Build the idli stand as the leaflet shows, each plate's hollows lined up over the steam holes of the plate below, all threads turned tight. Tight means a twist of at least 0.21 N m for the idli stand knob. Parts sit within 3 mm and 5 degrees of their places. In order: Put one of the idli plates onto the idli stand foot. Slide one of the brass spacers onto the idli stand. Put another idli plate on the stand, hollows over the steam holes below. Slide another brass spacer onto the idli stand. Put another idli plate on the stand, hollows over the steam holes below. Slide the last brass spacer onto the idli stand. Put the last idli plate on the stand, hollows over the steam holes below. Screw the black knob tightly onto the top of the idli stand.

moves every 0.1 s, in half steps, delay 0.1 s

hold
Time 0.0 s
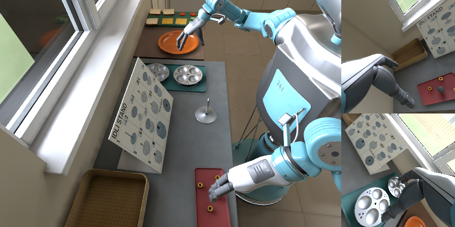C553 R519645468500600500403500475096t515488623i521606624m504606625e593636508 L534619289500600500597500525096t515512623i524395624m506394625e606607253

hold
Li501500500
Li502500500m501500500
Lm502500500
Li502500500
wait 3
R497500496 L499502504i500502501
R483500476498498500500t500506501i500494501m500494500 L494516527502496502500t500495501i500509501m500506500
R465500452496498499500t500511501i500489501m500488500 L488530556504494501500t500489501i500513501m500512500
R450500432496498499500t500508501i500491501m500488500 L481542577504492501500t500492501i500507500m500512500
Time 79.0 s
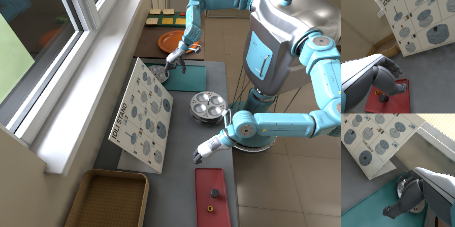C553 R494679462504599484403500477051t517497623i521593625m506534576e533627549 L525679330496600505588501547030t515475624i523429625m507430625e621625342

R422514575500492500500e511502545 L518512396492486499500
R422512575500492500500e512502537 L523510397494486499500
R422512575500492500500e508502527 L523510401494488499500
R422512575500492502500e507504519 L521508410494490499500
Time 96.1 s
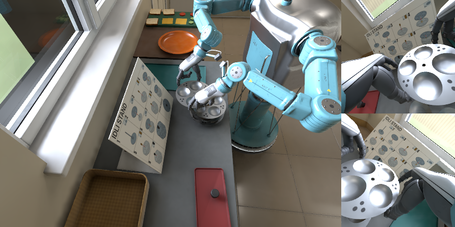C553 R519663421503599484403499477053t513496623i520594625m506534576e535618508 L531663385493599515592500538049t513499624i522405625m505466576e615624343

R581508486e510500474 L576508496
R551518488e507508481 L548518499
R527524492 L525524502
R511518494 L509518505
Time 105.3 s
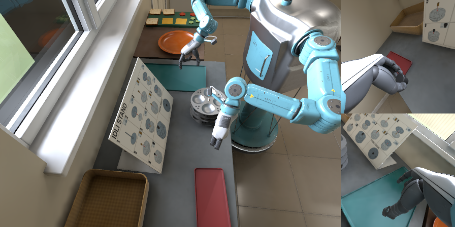C553 R517674467503599483402499478052t518496623i521593625m506534576e534623555 L538667355504599509538490592024t516471624i524433625m507433625e613623344

L507464598500530500500
L509470596500528500500
L507476596502528500500
L507486598502528500500
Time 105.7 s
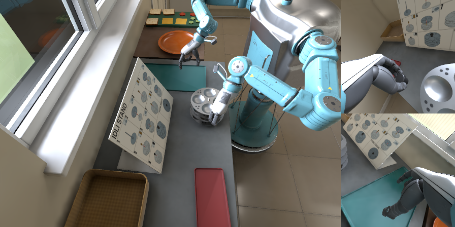C553 R517675467503599484402499478052t518496623i521593625m506534576e534623555 L540660376505600508557490581024t516471624i524433625m507433625e607621345

L507492600502526498500e454494519
L508498592500524498500e455486521
L508498576500520500500e463478520
L505500544502512500500e479484511
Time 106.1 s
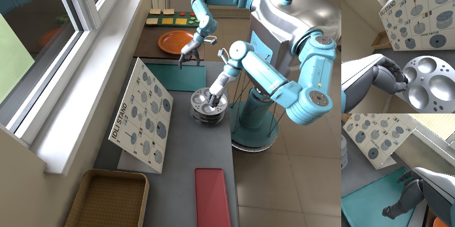C553 R517675468503599484402499478052t518496623i521593625m506534576e534623555 L542659395507600507571490570024t516471624i524433625m507433625e598619350

hold
hold
L500500500
L498500502
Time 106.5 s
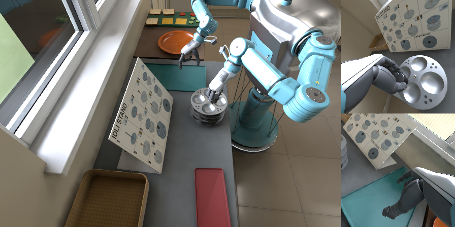C553 R517674467503599483402499478052t518496623i521593625m506534576e534623555 L542659397508599507572489569024t516471624i524433625m507433625e597618350

L491500509
L482500517
L479502519e474486518
L479502519e478480515
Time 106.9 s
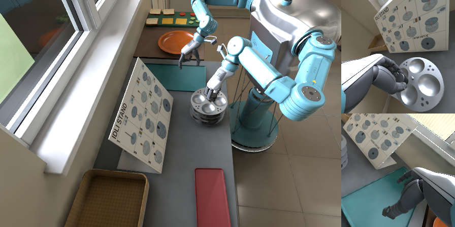C553 R517674468503599483402499478052t518496623i521593625m506534576e534623555 L538660400508599507572489569024t516471624i524433625m507433625e594617353

L484502517e482488513
L490506512e489496508
L495510505e495500505
L498510500e500504500
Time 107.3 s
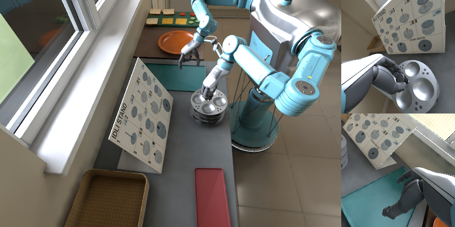C553 R517674467503599483402499478052t518496623i521593625m506534576e534623555 L536661402508599507572489569024t516471624i524433625m507433625e591615355

L500508500
L500504500
hold
hold
L500504500
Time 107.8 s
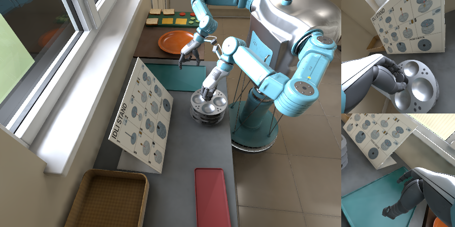C553 R517674467503599483402499478052t518496623i521593625m506534576e534623555 L536662402508599507572489569024t516471624i524433625m507433625e591616355

L500508500
L500508500
L500506500500504500500
L500502500500522500500
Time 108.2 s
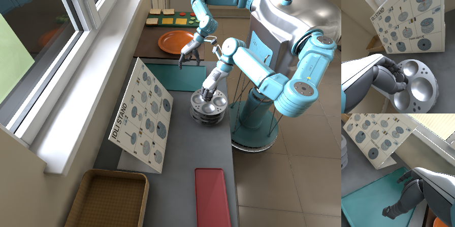C553 R517674467503599483402499478052t518496623i521593625m506534576e534623555 L537663402508599507572489568024t515472624i524433625m507433625e591617354

L498500500500546500500
L498502500500574500500
L498502500500596500500
L500500502500604500500
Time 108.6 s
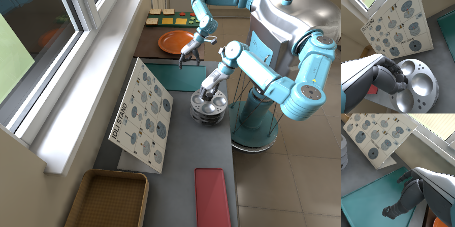C553 R517674468503599483402499478052t518496623i521593625m506534576e534623555 L537663402510599503593489534024t516472624i524433625m507433625e600618349

L500502502502604500500e547502479
L500502502502604500500
L500500502500606500500
L500502502500606500500
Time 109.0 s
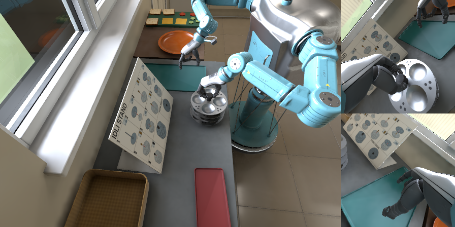C553 R517674467503599483402499478052t518496623i521593625m506534576e534623555 L537663402509599495586489451024t516472624i524433625m507433625e607619345

L500502502500606500500
L502500502500606500500
L502502502500606500500
L502502502500606500500e442504531
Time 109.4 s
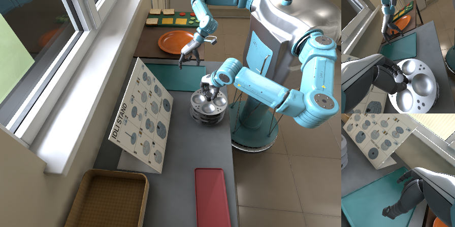C553 R517674467503599484402499478052t518496623i521593625m506534576e534623555 L536663402504599491537490408024t516472624i524433625m507433625e600622349

L502500500498606500500
L502500500498606500500t500481494m499508497
L502502500498606500500
L502502500498604500500e441492550
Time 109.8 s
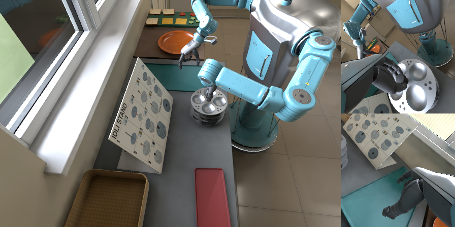C553 R517674468503599484402499478052t518496623i521593625m506534576e534623555 L536663402496599491461490408024t516472624i524433625m506433625e587623358

L502502500498604500500e448470546
L502500500498606500500e456446545
L502500500498604500500e468432541
L502500498498590500500e477434536
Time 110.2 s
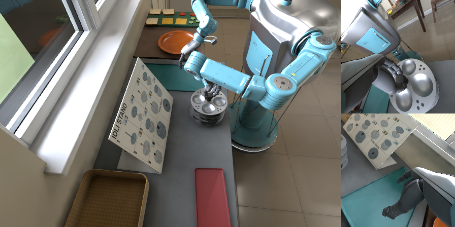C553 R517674467503599484402499478052t518496623i521593625m506534576e534623555 L536664402491599497408490461024t516472624i524434625m506434624e578613367

L500500498498570500500e486446528
L500500498498540500500
hold
hold
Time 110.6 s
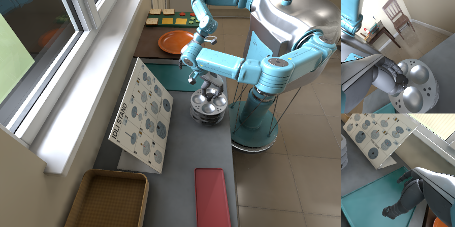C553 R517674468503599483402499478052t518496623i521593625m506534576e534623555 L536664402490600500401490502024t516472624i524434625m506434624e575607371

L502500500500498502500t500485496i499507498m500506498
L502500500500494502500t500495499i500502500m500502500
L502500500500484500500t500501500i500499500m500499500e504492497
L502500500500474500500t500501500i500498500m500499500
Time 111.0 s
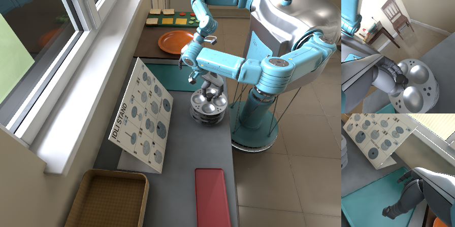C553 R517674467503599483402499478052t518496623i521593625m506534576e534623555 L537664402489599500401489499025t515473625i524433625m506433625e576606370

L500502500498456502500t501501500i500498500m500498500
L502502502498440502500t501501500i500497500m500497500
L502500502499422504500t501506500i500494500m500494500
L500498502499406504500t501507499e538496460
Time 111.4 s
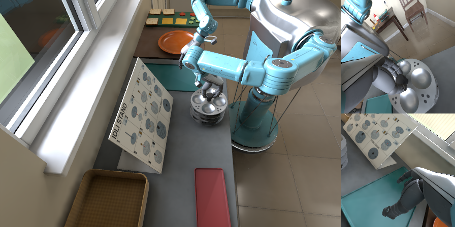C553 R517674467503599483402499478052t518496623i521593625m506534576e534623555 L537664402489599495408488464030t515476625i524430625m506431625e580607366

L498498502499400504500
L498500502497400505500t500502500e548490458
L498500502494398503500
L498498500496398501500t499499500m501499500e549484466
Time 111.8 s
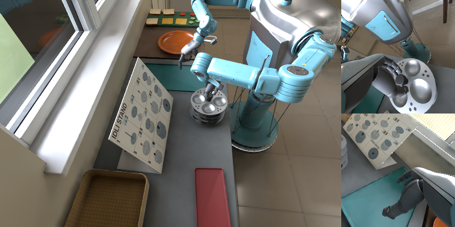C553 R517675467503599483402499478052t518496623i521593625m506534576e534623555 L537664402493599485456483412041t516482624i524426625m506426625e590605357

L496498501496400501500
L498500500496400501500
Re500502500 L498500500498398500500e544476481
L498500498500398500500
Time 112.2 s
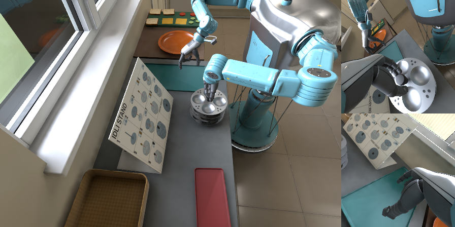C553 R517674467503599483402499478052t518496623i521593625m506534576e534623555 L537664402506598481528480406040t515481624i524426625m507426625e599601352

L498498498502398500500e530468495
L498500498502398500500
L498500498500398500500
L498500498500398500500e501486504
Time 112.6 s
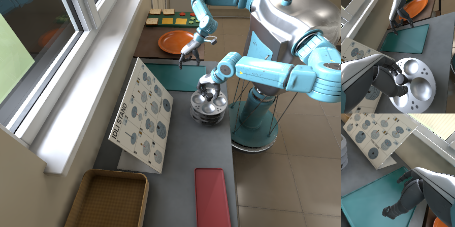C553 R517675467503599483402499478052t518496623i521593625m506534576e534623555 L537663402517598490584480450040t515481624i524426625m507426625e604593352

L499498496500398502500e489500506
L499500496500398502500
L500500498500398500500
L500500498500396500500e459474537
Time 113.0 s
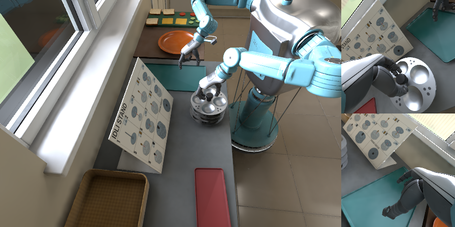C553 R517674467503599483402499478052t518496623i521593625m506534576e534623555 L537663402519598504596481521040t515481624i524426625m507426625e600592355

L500500498500396500500
L502500498500398500500e454478545
L502500498500398500500
L502500498498400500500e458486545
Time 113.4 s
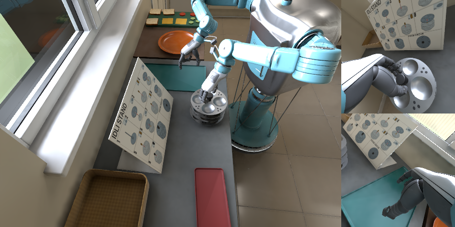C553 R517675467503599484402499478052t518496623i521593625m506534576e534623555 L537663402511598516555480581040t515481624i524426625m507426625e590587364

L502500500498414500500
L502500502500432500500
L502500500500460502500
hold
